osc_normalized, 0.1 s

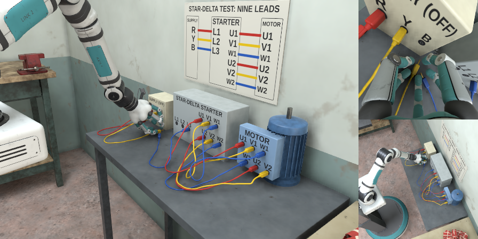R 729 180 36, 68 -13 -72, -40 -89 -21, 37, tips 0 -27 147, 26 -8 146, 16 22 147, -15 22 146, -25 -8 146. Base. Camera -56 -674 493, 69 63 -35, 68 -74 0

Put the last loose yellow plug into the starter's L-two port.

[0.007, -0.001, -0.023, 0.000, 0.000, 0.000, 0.55, 0.000, 0.012, 0.000, -0.006, -0.001, 0.000, -0.006, -0.014, 0.000, 0.001, -0.008, -0.001, 0.008, 0.008, -0.001, 0.000, 0.000, 0.000]
